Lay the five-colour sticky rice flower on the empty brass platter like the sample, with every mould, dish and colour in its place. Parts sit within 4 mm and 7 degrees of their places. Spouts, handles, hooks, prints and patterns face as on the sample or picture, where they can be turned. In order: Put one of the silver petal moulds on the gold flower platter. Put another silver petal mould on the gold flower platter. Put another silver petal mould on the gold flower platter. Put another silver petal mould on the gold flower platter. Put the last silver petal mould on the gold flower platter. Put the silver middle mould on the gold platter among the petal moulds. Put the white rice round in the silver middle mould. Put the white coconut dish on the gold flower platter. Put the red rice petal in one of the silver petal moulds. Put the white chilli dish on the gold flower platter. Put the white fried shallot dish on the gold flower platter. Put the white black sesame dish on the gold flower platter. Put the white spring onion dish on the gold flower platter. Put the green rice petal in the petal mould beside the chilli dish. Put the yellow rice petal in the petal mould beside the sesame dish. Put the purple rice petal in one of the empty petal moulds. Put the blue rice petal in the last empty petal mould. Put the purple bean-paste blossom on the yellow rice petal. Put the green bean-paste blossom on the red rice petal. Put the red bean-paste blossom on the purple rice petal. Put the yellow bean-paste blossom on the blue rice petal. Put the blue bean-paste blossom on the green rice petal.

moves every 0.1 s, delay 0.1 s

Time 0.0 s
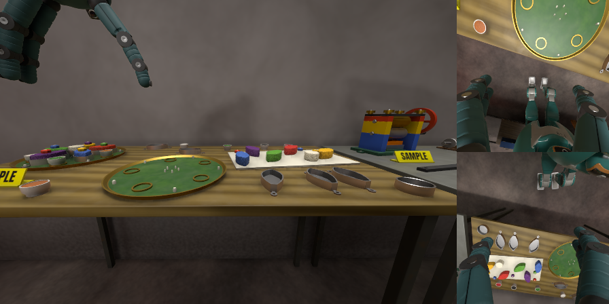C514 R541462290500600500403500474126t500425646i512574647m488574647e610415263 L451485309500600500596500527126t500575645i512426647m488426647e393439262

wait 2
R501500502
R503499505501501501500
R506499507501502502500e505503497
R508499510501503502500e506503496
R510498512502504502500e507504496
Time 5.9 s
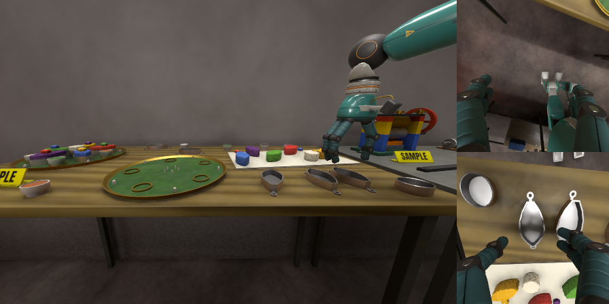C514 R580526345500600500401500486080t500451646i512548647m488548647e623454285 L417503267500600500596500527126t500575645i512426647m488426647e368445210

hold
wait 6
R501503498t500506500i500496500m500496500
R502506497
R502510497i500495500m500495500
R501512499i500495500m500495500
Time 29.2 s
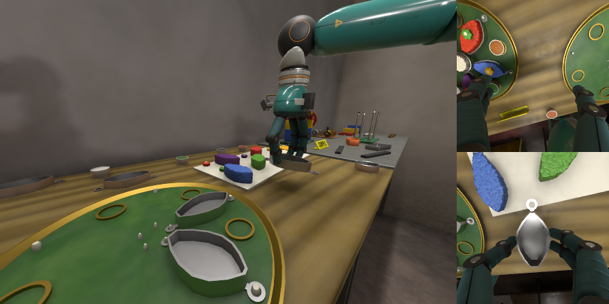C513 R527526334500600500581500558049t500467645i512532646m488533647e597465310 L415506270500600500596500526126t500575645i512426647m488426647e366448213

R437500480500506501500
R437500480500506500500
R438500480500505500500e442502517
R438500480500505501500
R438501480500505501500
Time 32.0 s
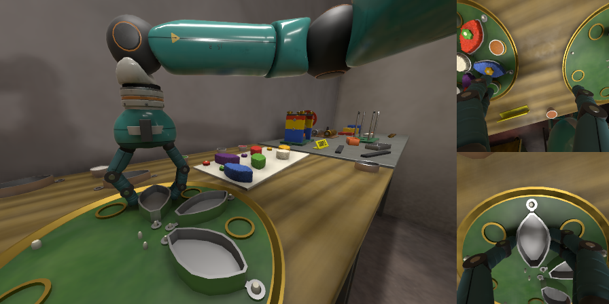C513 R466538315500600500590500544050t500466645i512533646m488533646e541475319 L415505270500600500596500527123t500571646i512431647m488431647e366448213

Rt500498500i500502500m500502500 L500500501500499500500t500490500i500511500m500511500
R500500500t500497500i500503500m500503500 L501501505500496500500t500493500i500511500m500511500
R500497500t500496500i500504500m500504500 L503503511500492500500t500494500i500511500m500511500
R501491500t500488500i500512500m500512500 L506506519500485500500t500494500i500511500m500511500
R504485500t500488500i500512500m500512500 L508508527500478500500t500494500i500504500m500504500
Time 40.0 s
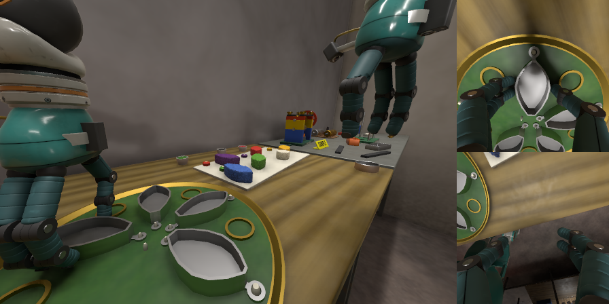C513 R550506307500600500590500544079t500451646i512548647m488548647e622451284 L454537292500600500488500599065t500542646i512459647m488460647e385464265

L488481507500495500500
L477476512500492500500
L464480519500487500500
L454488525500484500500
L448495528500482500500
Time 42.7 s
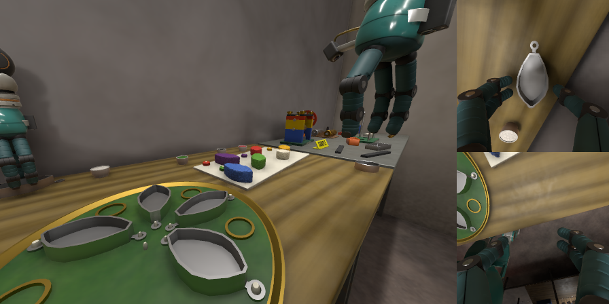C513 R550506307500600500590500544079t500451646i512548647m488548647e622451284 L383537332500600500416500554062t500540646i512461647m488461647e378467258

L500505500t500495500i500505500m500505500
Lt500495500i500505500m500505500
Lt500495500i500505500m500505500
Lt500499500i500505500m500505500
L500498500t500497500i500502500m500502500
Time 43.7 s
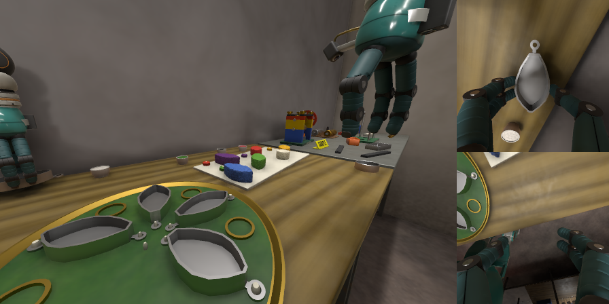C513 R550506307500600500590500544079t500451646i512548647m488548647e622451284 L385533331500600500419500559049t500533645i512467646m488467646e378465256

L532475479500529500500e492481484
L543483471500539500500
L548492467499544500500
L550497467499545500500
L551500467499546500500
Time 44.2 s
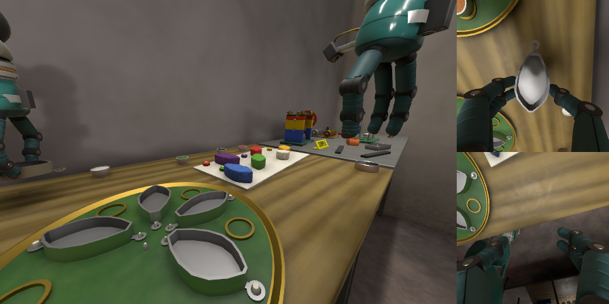C513 R550506307500600500590500544079t500451646i512548647m488548647e622451284 L407525316499600500476499597049t500533645i512467647m488467647e374459249

L551500467500546500500
L551501466499546500500e502496503
L550501467499546500500
L551500468499545499500
L551500467499545499500
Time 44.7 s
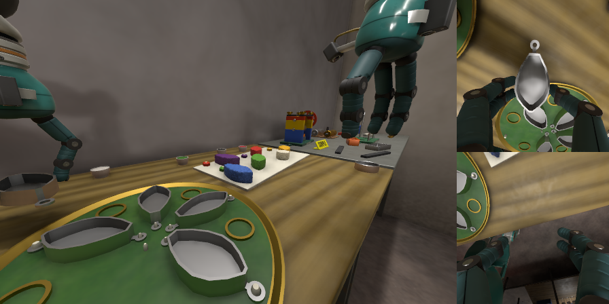C513 R550506307500600500590500544079t500451646i512548647m488548647e622451284 L434525298499600501557500582049t500533645i512467647m488467647e376458252

L551500467499546500500
L550501467499546500500e519501527
L550502467499545500500e525500531
L549504468500543500500e532502534
L542510473500537499500
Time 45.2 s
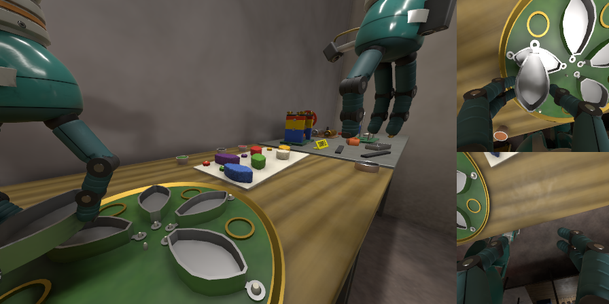C513 R550506307500600500590500544079t500451646i512548647m488548647e621451284 L461526280499600501599501511049t500533645i512467647m488467647e388459267

L533517479499529499500
L520517488499518500500
L509514495500508500500
L502508499
hold
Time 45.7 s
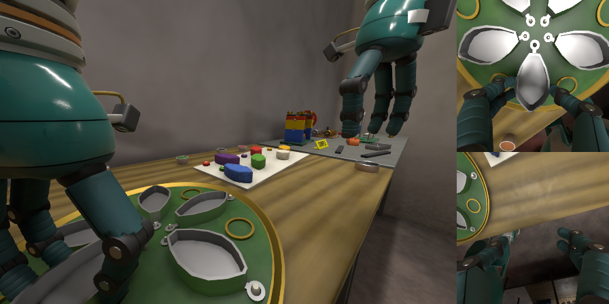C513 R550506307500600500590500544079t500451646i512548647m488548647e621451284 L471533273500600500598500481049t500533645i512467647m488467647e397465275

hold
L500500500
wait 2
L501503500
L502506499500499500500
L502508499
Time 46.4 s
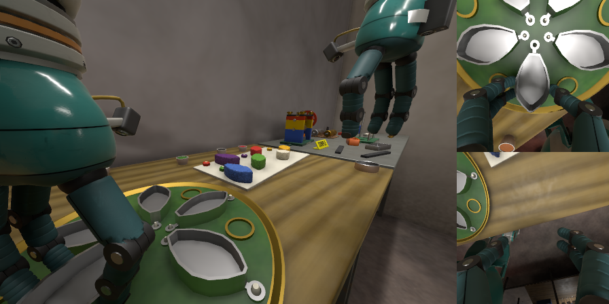C513 R550506307500600500590500544079t500451646i512548647m488548647e622451284 L471534273500600500598500481049t500533645i512467647m488467647e397466276

L501508500
L500507500
L500505500
hold
L500501500
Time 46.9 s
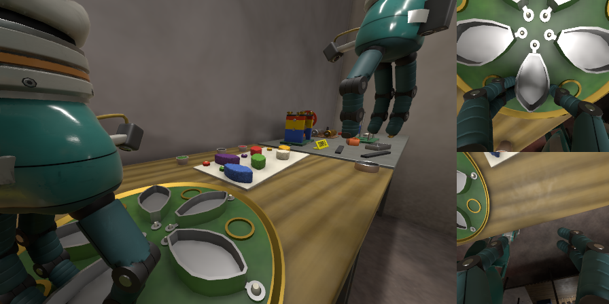C513 R550506307500600500590500544079t500451646i512548647m488548647e622451284 L472538273500600500598500482049t500533645i512467647m488467647e397468276

hold
hold
R505502505t500502500i500499500m500499500 L500501500t500492498i500507499m500507499
R511504512t500501500 Lt500497500i500502500m500502500
R521507522500501500500t500501500 Lt500501500i500499500m500499500
R531510531 Lt500502500i500498500m500498500
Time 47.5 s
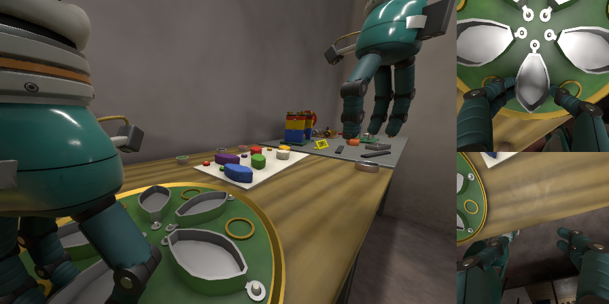C513 R554508310500600500590500544078t500452646i512547647m488547647e623451281 L472538273500600500598500482050t500534646i512466647m488467647e397468276

R539514539 L500500500t500503500i500497500m500497500
R543515544 L500497500t500504500i500496500m500496500
R545515545500501500500 L499492500t500512500i500488500m500488500
R546515546 L497487501t500513500i500488500m500488500
R545516546 L488479503
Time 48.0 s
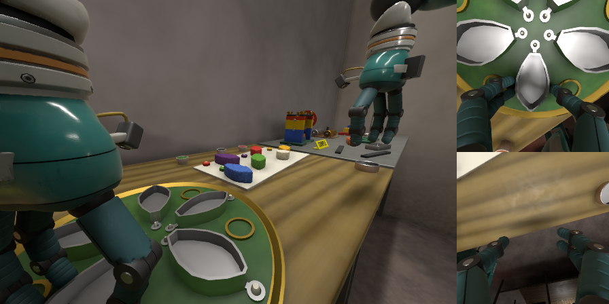C513 R576515332500600499590500543078t500452646i512547647m488547647e626451277 L471536273500600500598500482066t500542646i512459647m488459647e397466275

R545517546501501500500 L478471504
R544517546e493509516 L463470505e465475466
R543517545 L452472505499500500500e458476453
R538517541501500500500 L445476502
R532520534 L443480499
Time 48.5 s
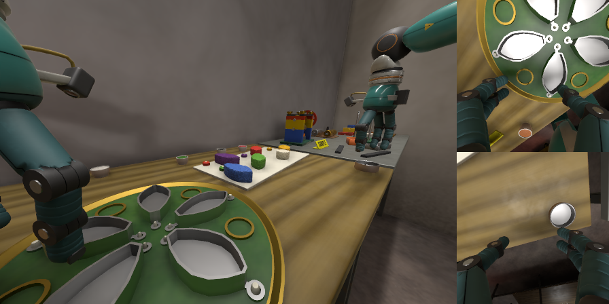C513 R601524356500600499591500542078t500452646i512547647m488547647e622457286 L454521276501600500598499482080t500549646i512452647m488452647e378455255

R521519523 L443482494
R510515512 L443482489
R503508504 L444482483
R500503501 L446482479
L448483475499500501500
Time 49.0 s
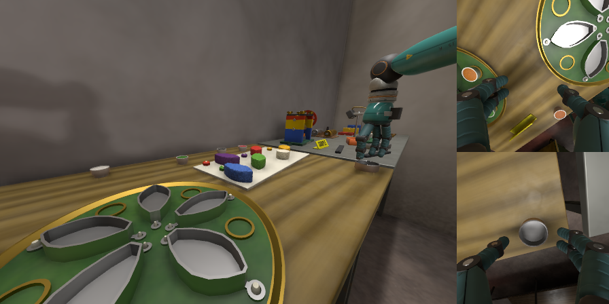C513 R609531364500600500591500542078t500452646i512547647m488547647e619462291 L423511270501600501598499482080t500549646i512452647m488452647e366449217

L451484472
L458488472
L466493474
L477500482e508499467
L487504490
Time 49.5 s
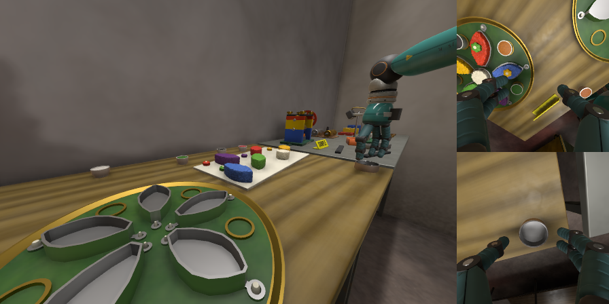C513 R609532364500600500591500542078t500452646i512547647m488547647e619462291 L401505257500600501598500483080t500549646i512452647m488452647e370445187

L495503496
hold
hold
hold
R500504500t500504500i500495500m500495500
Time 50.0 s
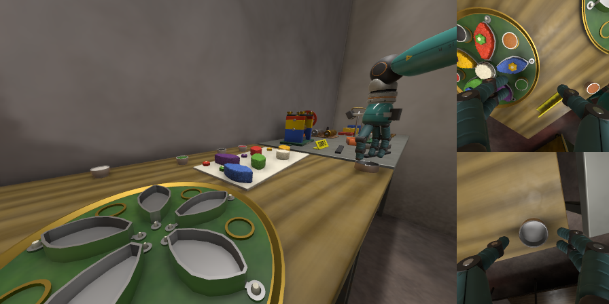C513 R609532364500600500591500542078t500452646i512547647m488547647e619462291 L399506255500600500598500482080t500549646i512452647m488452647e370446185

R501508500
R501512500i500495500m500495500
R500513500t500503500i500495500m500495500
R500511500t500504500i500495500m500495500
R500508500t500504500i500495500m500495500
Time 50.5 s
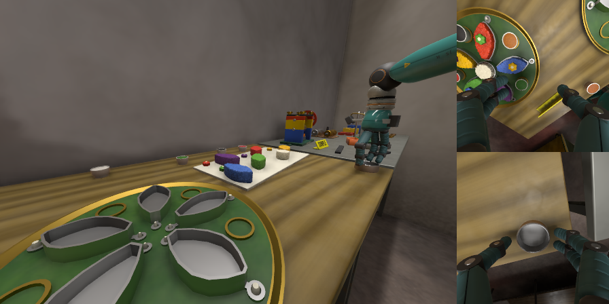C513 R609537364500600500591500542066t500457646i512540647m488540647e619464291 L399506255500600500598500482080t500549646i512452647m488452647e370446186

Rt500505500i500495500m500495500
Rt500505500i500495500m500495500
R500500500t500505500i500495500m500495500
Rt500505500i500495500m500495500
R500499500t500501500i500495500m500495500
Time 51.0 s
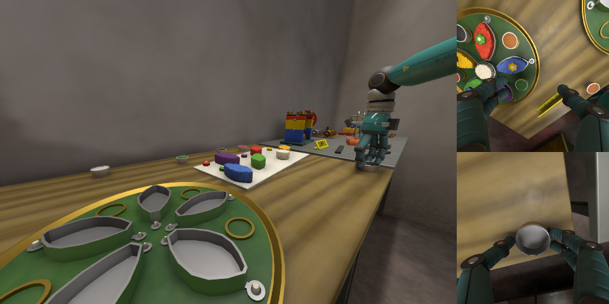C513 R609538364500600500591500542054t500463646i512534647m488534647e619464291 L399506255500600500598500482080t500549646i512452647m488452647e370446186

R500497500i500495500m500500499
R500491500t500504499i500498499m500498499
R497485498500501500500t500509498i500497499m500496499
R489477494t500513498i500494499m500493499
R478472488500501500500t500511498i500493499m500492499
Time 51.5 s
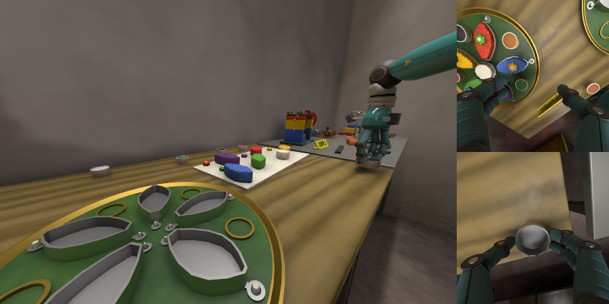C513 R607532363500600500591500541052t500465645i512532646m488534646e620462290 L399506255500600500598500482080t500549646i512452647m488452647e370446186

R464475481500502500500i500492499m500491499
R452484475500503500500
R447493472499504500500
R446498471499504500500
R445500471500503500500
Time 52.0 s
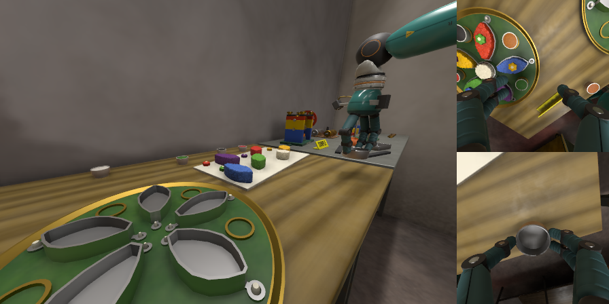C513 R582525350501600500593499536051t500465645i512532647m488534646e621457287 L399506255500600500598500482080t500549646i512452647m488452647e370446186

R445500471500503500500
R445500471499504501500e490501513
R445500471499504501500e486501517
R445500472500504500500 L500501500
R446501472500504500500
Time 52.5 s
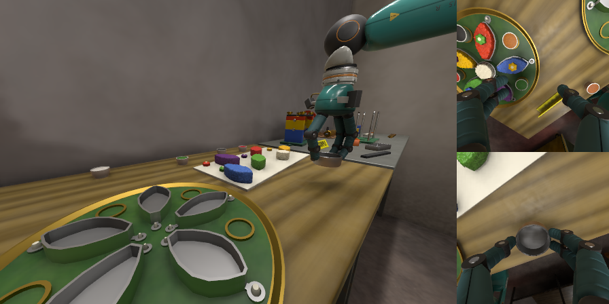C513 R552525335501600500595499530051t500465645i512532647m488534646e615459295 L399507255500600500598500482080t500549646i512452647m488452647e370446186

R446500472499504501500
R445500471499504501500
R445500471500504500500
R445500472500504500500e456506529
R445500472500503500500e452504527
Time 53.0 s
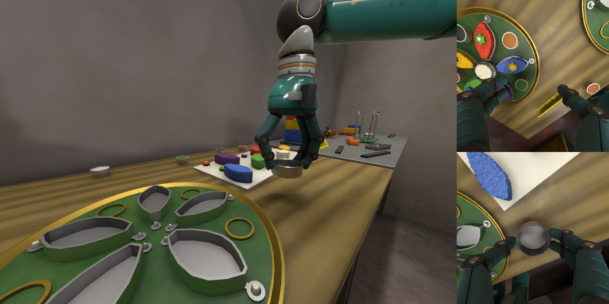C513 R522525320500600500597500523051t500465645i512532647m488534646e596464310 L399506255500600500598500482080t500549646i512452647m488452647e370446186

R445500472500503501500e448506524
R445500471499504501500e444506520
R445500472499504500500e441505516
R445500472500504500500e438502511
R446503472500504500500
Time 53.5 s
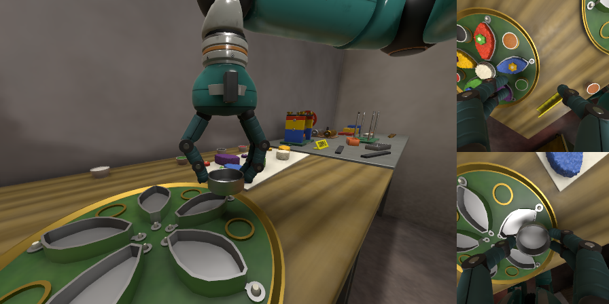C513 R493525304501600500599499517051t500465645i512532647m488534646e565467320 L399507255500600500598500482080t500549646i512452647m488452647e370446186

R453506475500503501500
R461510480500502501500
R476513487
R488512494
R496508499500501501500
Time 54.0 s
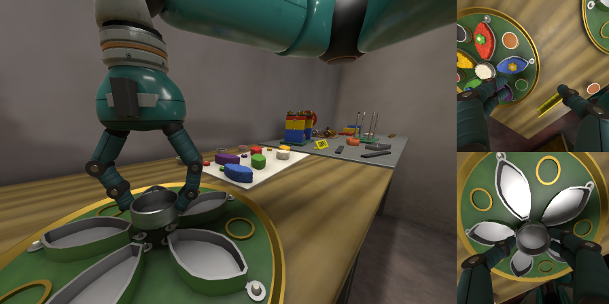C513 R475530295500600500599500514051t500465645i512532647m488534646e545470320 L399506255500600500598500482080t500549646i512452647m488452647e370446186

hold
hold
hold
hold
R501502500
R501504499
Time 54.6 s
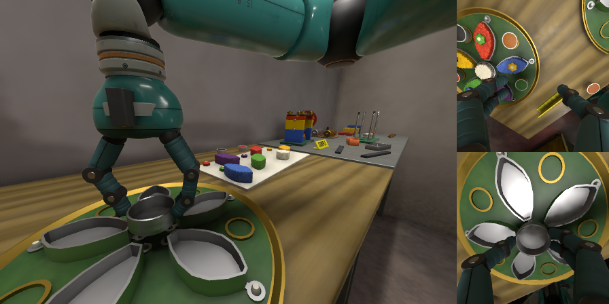C513 R475531295500600500599500513051t500465645i512532647m488534646e545471320 L399506255500600500598500482080t500549646i512452647m488452647e370446186

R500506500
R500506500
R500506500
R500504500
R500502500
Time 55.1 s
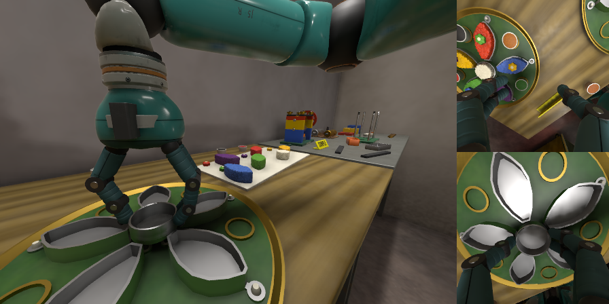C513 R475534295500600500599500513051t500465645i512532647m488534646e546473320 L399506255500600500598500482080t500549646i512452647m488452647e370446186

hold
hold
R500501500t500507499i500494499m500494499
Rt500502500i500498500m500498500
Rt500499500i500501500m500501500
Rt500498500i500502500m500502500
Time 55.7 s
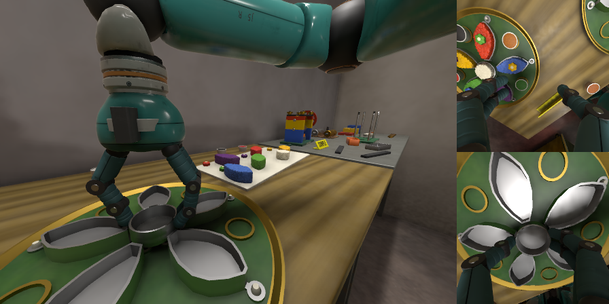C513 R475535295500600500599500513053t500463645i512533647m488534647e546473320 L399506255500600500598500482080t500549646i512452647m488452647e370446186

R500499500t500497500i500504500m500504500
R500497500t500496500i500505500m500505500
R501491501t500496500i500506500
R504487504t500498500
R513485516
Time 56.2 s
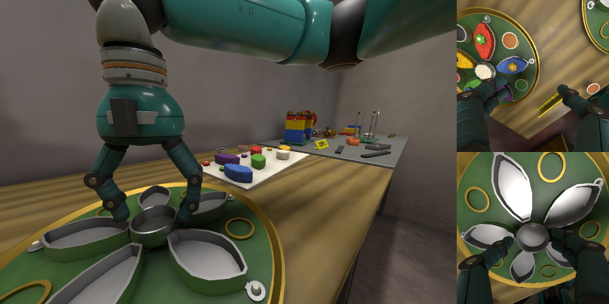C513 R476531296500600500599500513063t500459645i512539647m488539647e547471320 L399506255500600500598500482080t500549646i512452647m488452647e370446186

R524485530
R533488541
R538494547
R540497550500499500500
R540498551
